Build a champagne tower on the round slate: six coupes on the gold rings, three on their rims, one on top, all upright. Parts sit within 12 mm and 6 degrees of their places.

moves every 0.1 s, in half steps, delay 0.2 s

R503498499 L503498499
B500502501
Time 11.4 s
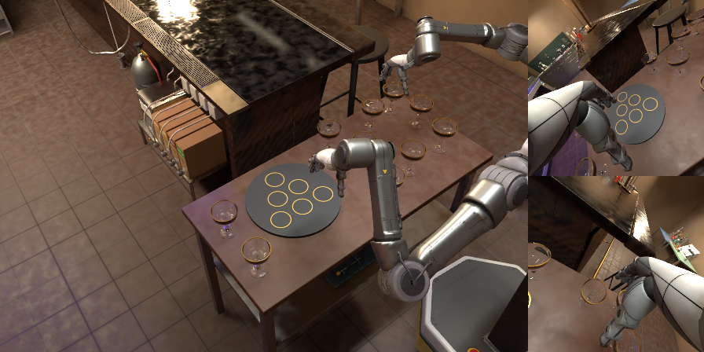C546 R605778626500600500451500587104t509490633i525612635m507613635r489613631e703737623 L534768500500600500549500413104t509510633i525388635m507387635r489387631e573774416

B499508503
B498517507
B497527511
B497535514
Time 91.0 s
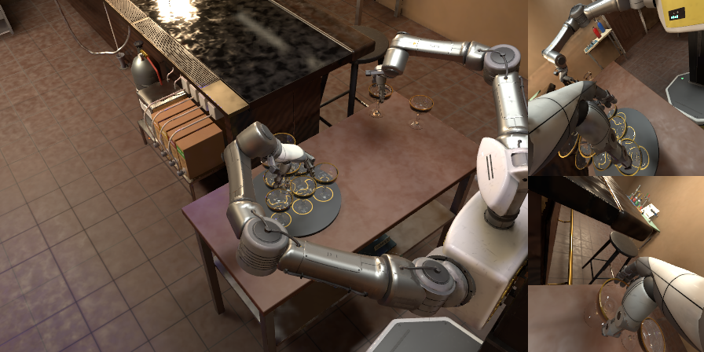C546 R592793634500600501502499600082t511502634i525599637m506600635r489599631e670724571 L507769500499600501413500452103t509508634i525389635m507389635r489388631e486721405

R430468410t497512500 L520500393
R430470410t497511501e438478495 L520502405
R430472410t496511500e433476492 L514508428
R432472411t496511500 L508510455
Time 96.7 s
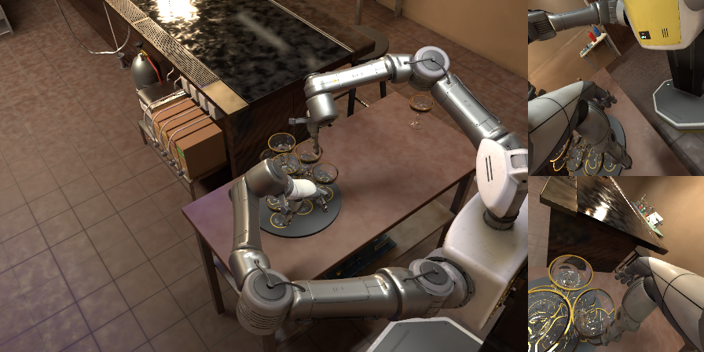C546 R527769550500600500502500600103t509491633i525611635m506611636r489611631e607708550 L514770468500600500413500452103t509508634i525389635m507389635r489388631e488720375

R597506574
R595510573
R597514574
R595516573
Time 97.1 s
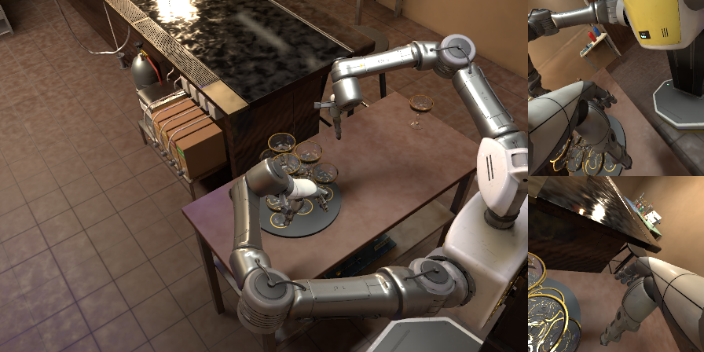C546 R546769565500600500502500600103t509491633i525611635m506611636r489611631e627706560 L514770469500600500413500452103t509508634i525389635m507389635r489388631e488720375

R595518573
R595520573
R595522573
R594524572e590516505
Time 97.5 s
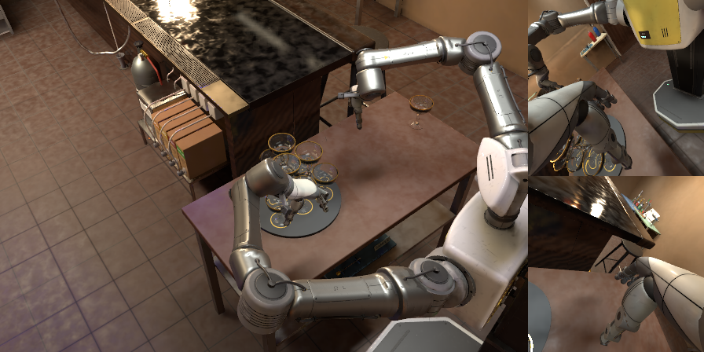C546 R565773581500600500502500600103t509491633i525611635m506611636r489611631e648709566 L514770469500600500413500452103t509508634i525389635m507389635r489388631e488720375

R594526572e587516500
R592526571e583520498
R592528571e580522496
R592528571e575522492
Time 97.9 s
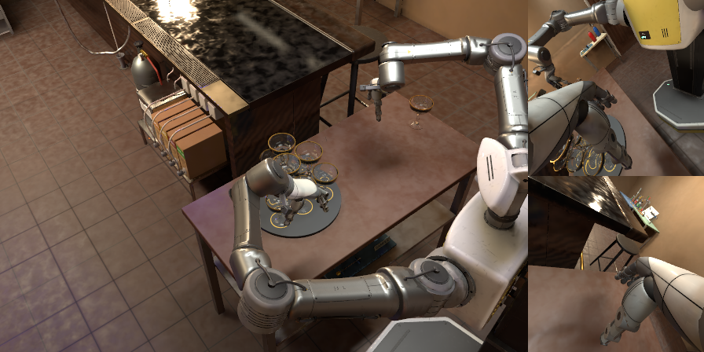C546 R584778596500600500502500600103t509491633i525611635m506611636r489611631e668712568 L514770469500600500413500452103t509508634i525389635m507389635r489388631e488720375

R592530571e570520489
R593532569
R593532569
R590534570
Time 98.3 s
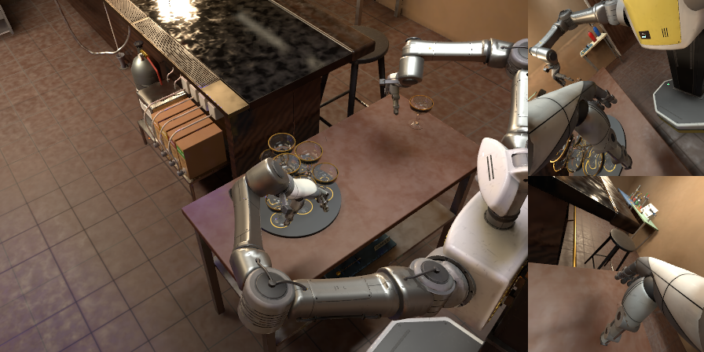C546 R603785611500600500502500600103t509491633i525611635m506611636r489611631e685717566 L514770469500600500413500452103t509508634i525389635m507389635r489388631e488720375

R589536569
R589538569
R588540566
R583542563
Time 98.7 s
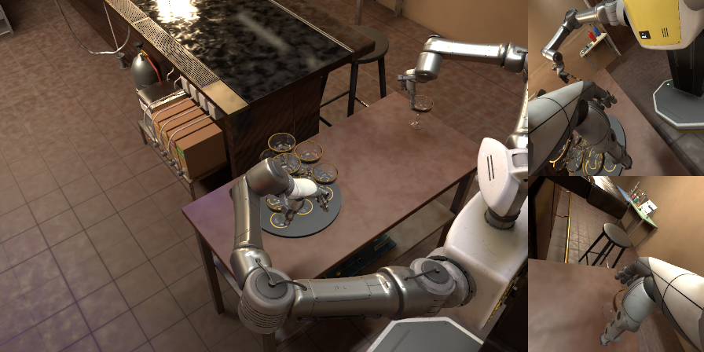C546 R621792626500600499501501600103t509491633i525611635m506611636r489611631e697721563 L514770469500600500413500452103t509508634i525389635m507389635r489388631e488720375

R563538547
R542532530
R520518513
hold
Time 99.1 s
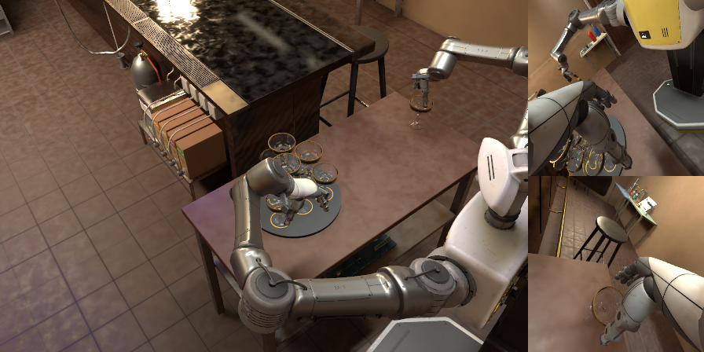C546 R636801637500600499502501600103t509491633i525611635m506611636r489611631e703724561 L514770469500600500413500452103t509508634i525389635m507389635r489388631e488720375

hold
hold
hold
hold
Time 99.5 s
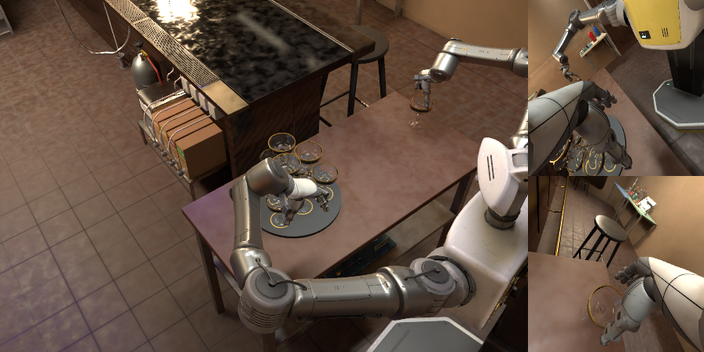C546 R638803639500600500502500600103t509491633i525611635m506611636r489611631e703725561 L514770469500600500413500452103t509508634i525389635m507389635r489388631e488720375

R496496495
R494496494
hold
hold
hold
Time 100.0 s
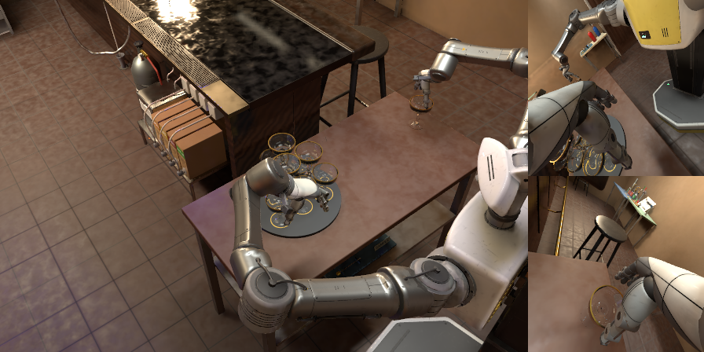C546 R637803638500600500502500600103t509491633i525611635m506611636r489611631e703725561 L514770469500600500413500452103t509508634i525389635m507389635r489388631e488720375

R500510500
R500524500e484502509
R500538500
R500540500t501504501m500499500r500499500
R501534498t501507501i499496500m500495500r500495500
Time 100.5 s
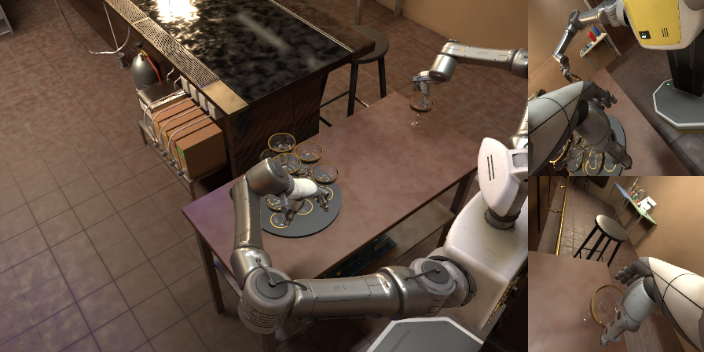C546 R637805638500600500502500600103t509491633i525611635m506611636r489611631e702725562 L514770469500600500413500452103t509508634i525389635m507389635r489388631e488720375

R499522497t502510501i500493500m500492500r500492500
Rt502511500i500491500m500490500r500490500
R501500496t502509500i500491500m500489500r500489500
Rt499496500i500490500m500501500r499489500
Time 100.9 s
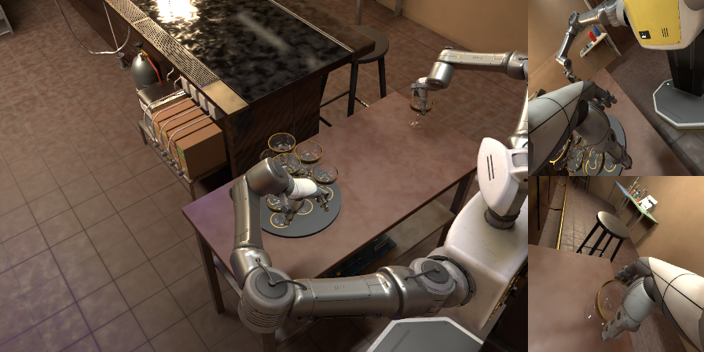C546 R637813639500600500502500600092t510498634i525606636m506606636r489606631e700727563 L514770469500600500413500452103t509508634i525389635m507389635r489388631e488720375

Rt500501500i500499500m500501500r499500500
Rt501510501m500500499r499500500
Rt502519501i500500501m500497500r500501500
R499494497t501519500i499495501m500495500r501499500
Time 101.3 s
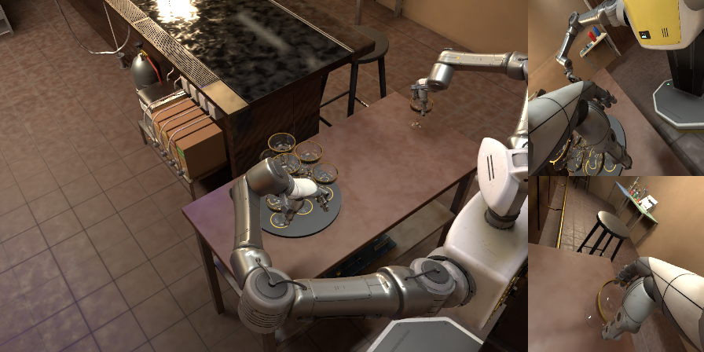C546 R637813639500600500502500600086t510497634i525597636m506603636r488597631e700727563 L514770469500600500413500452103t509508634i525389635m507389635r489388631e488720375

R499480497t500515500i499493501r501498500
R494460494t500514500i499492500m500494500
R474436481t500513500
R452422463500498500500t500514500
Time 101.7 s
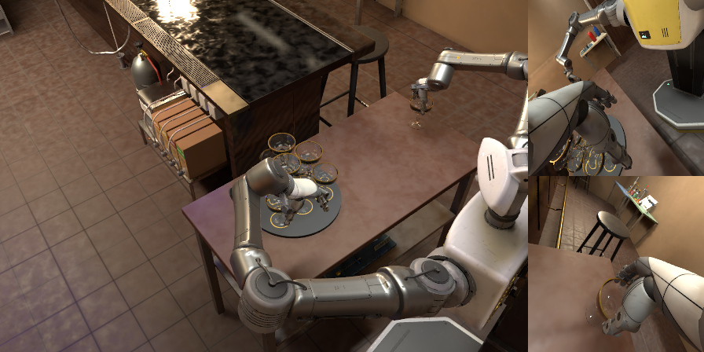C546 R637812639500600500502500600082t511505634i525601636m506604635r489601631e700727563 L514770469500600500413500452103t509508634i525389635m507389635r489388631e488720375

R435420450500496500500t500514500r501497500
R427426444500494500500t500514500
R420432440500494500500t500514500
R418436438500494500500t500514500i499494501e459476511
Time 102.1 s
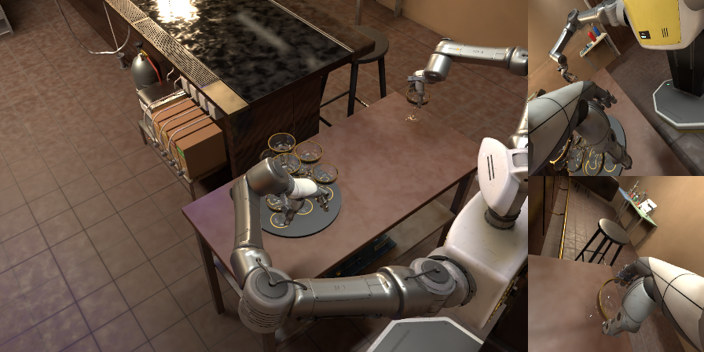C546 R629798633500600500501500600081t511504634i525600635m506603635r489600631e700723562 L514770469500600500413500452103t509508634i525389635m507389635r489388631e488720375

R418438438500492500500t500514500
R417440437498492499500t499514500
R417444437498492499500t499514500
R417446437500494500500t499514500
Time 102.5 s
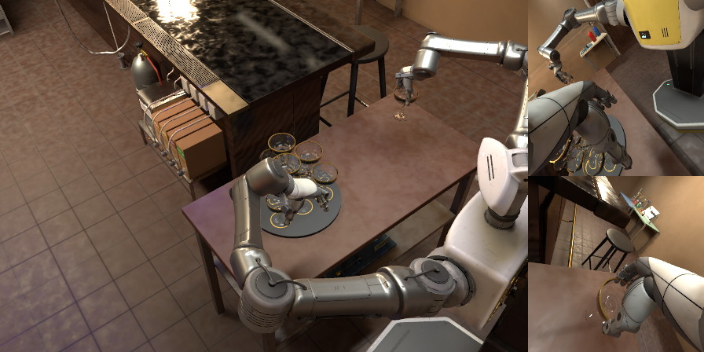C546 R612785621499600501496499600082t511504634i525600636m506603635r489600631e694719563 L514770469500600500413500452103t509508634i525389635m507389635r489388631e488720375

R415448436500492500500t499514500
R416448435500492500500t499514500e431474509
R416450435500492500500t499514500e426472506
R415450436500492500500t499514500e423472504
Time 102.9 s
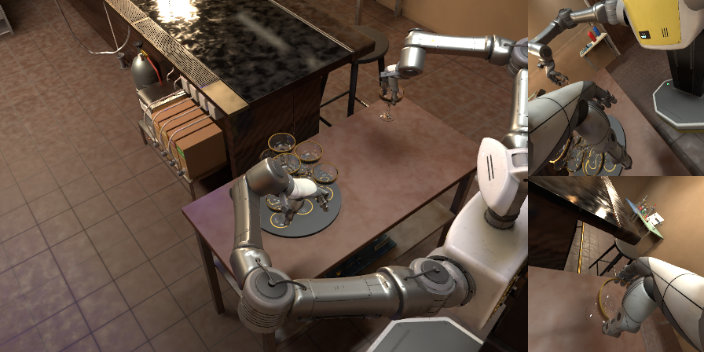C546 R595775608500600501491499600081t511504634i525600636m506603635r489600631e684715565 L514770469500600500413500452103t509508634i525389635m507389635r489388631e488720375

R413452435500492500500t499514500
R413454435500492500500t499514500
R415456433500492500500t499514500
R413456435499492502500t499514500
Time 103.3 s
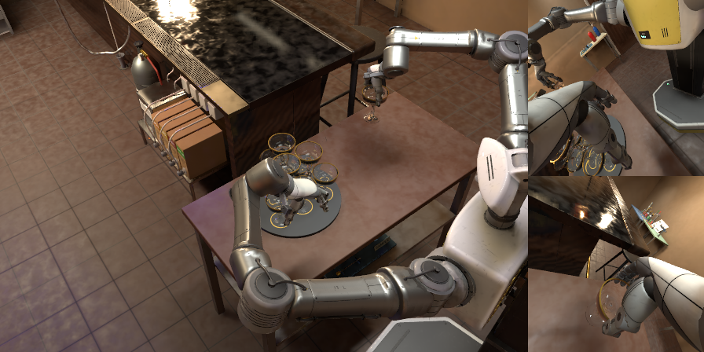C546 R577765596500600501486499599081t511504634i525600636m506603635r489600631e669709566 L514770469500600500413500452103t509508634i525389635m507389635r489388631e488720375

R413456435499492502500t499514500
R415458433500492500500t499514500
R415460433500492500500t499514500e408476475
R415462433500492500500t499514500e410476469
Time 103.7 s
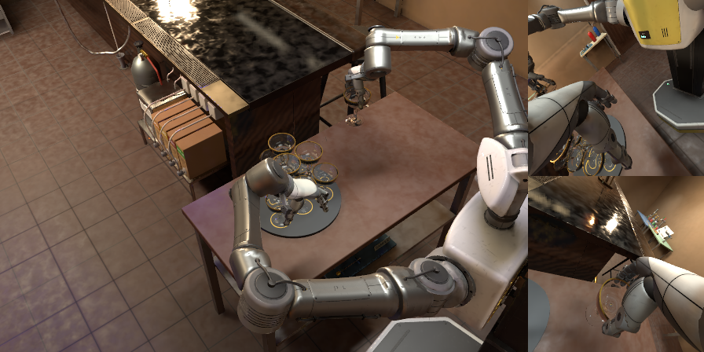C546 R559757582500600500480500598081t511504634i525600636m506603635r489600631e652704564 L514770469500600500413500452103t509508634i525389635m507389635r489388631e488720375

R413462435500492500500t498514500
R413464435502494501500t498514500
R413468435501494503500t498514500
R413470432501494503500t498514500
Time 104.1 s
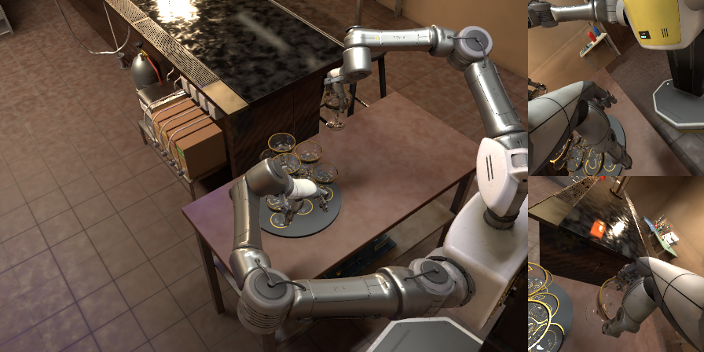C546 R541749569501600500475500597081t511504634i525600636m506603635r489600631e634700558 L514770469500600500413500452103t509508634i525389635m507389635r489388631e488720375

R413474432499494502500t498514500
R413478432500494500500t498514500
R413488435502494501500t498514500
R420500440t498514500
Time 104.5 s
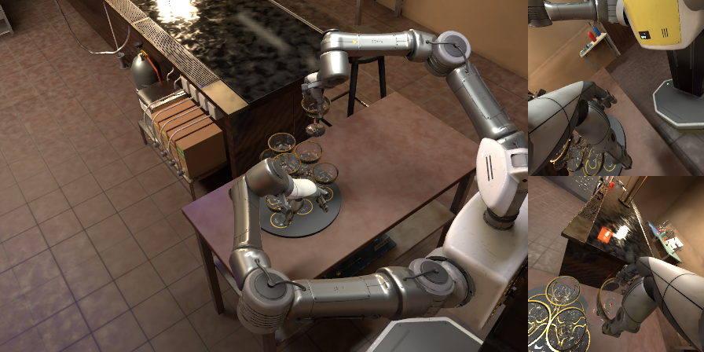C546 R522743555500600500471500596081t511504634i525600636m506603635r489600631e616697549 L514770469500600500413500452103t509508634i525389635m507389635r489388631e488720375

R445514456501496503500t498514500
R471522476t498514500
R493516493t498514500
Rt498514500
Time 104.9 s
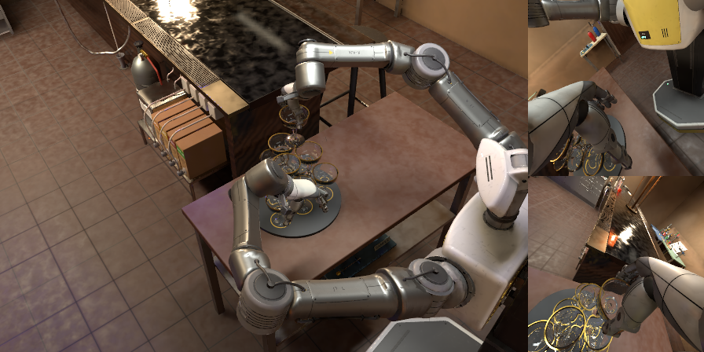C546 R506743543501600500468500595081t511504634i525600636m506603635r489600631e600699538 L513770468500600500413500452103t509508634i525389635m507389635r489388631e488720375

Rt498514499
Rt498514499
Rt498514500
Rt497514500r501497500
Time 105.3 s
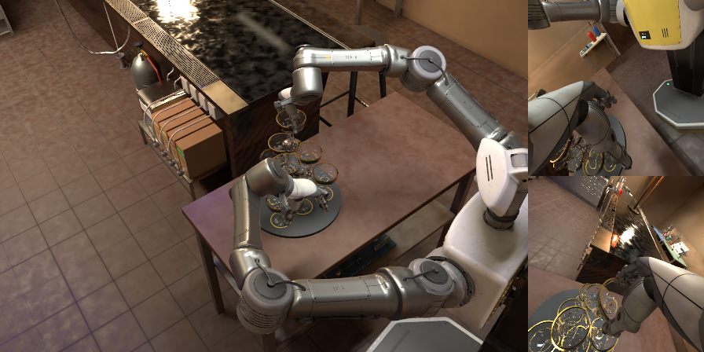C546 R505746542500600500468500595081t511504634i525600636m506603635r489600631e599700537 L514770469500600500412500452103t509508634i525389635m507389635r489388631e488720375

Rt497514500
Rt497514500
R504498501t497514500
R508498503t497514500
Rt497514500
Rt497514500
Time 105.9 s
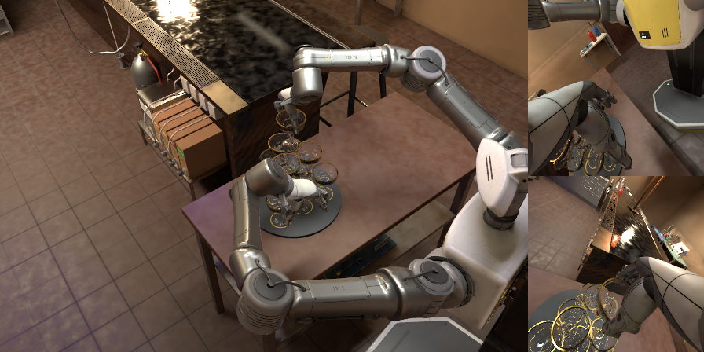C546 R505746542500600500468500595081t511504634i525600636m506603635r489600631e599700538 L514770469500600500413500452103t509508634i525389635m507389635r489388631e488720375

Rt497514500
Rt497514500
R506498499t497514500
R504508498t497514500
R505520496t497514500
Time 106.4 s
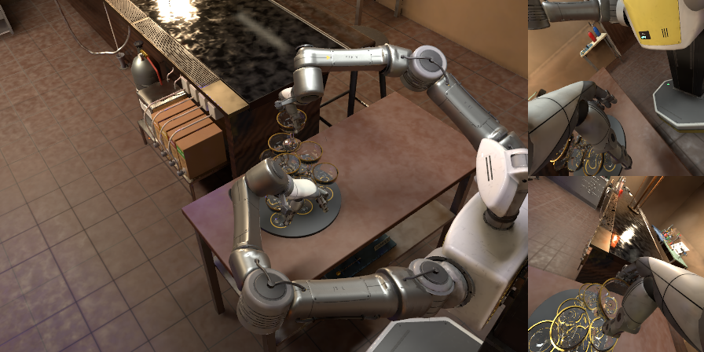C546 R505746543500600500468500595081t511504634i525600636m506603635r489600631e599700538 L514770469500600500413500452103t509508634i525389635m507389635r489388631e488720375

R504526498t497514500
R504524498t497514500
R503516499t497514500
R504510498t497511500i500495500m500496500
